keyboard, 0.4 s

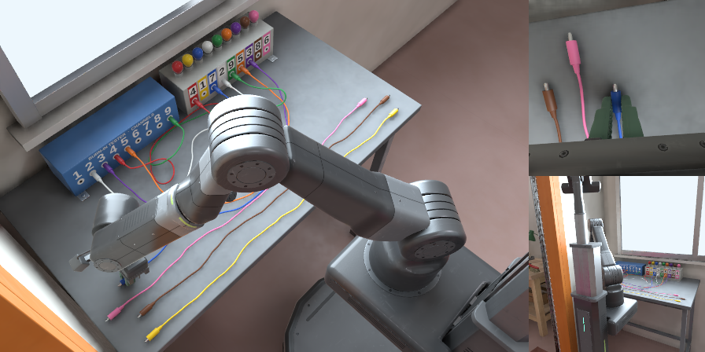R -294 1030 403, -12 99 -12, -68 0 74, 11. Base. Camera 1847, 0 84 54, 100 0 0

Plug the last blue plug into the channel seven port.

> d12 r38 w31 e14 x10
